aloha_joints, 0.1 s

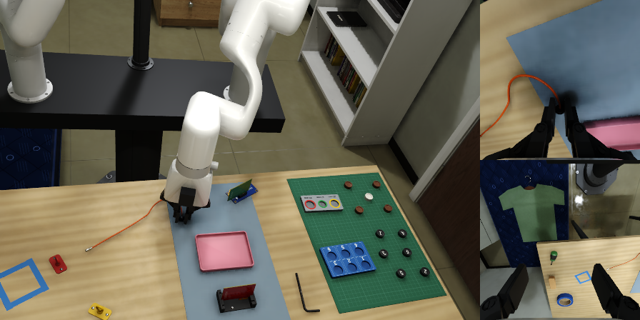R joints -66 -32 40 120 20 86 148, 414 -405 1080, 0 0 -100, 0 100 0, 89. L joints 16 28 10 104 -6 42 -163, 594 79 830, 9 -6 -99, 21 98 -4, 14. Camera 1243 -62 1733, -65 25 -72, 16 97 18
[0.282, 0.494, 0.172, 1.822, -0.102, 0.731, -2.854, 0.15, -1.159, -0.567, 0.703, 2.090, 0.356, 1.508, 2.580, 1.00]

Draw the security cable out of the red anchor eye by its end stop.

[0.283, 0.496, 0.172, 1.820, -0.103, 0.732, -2.853, 0.00, -1.159, -0.567, 0.704, 2.090, 0.356, 1.508, 2.580, 1.00]
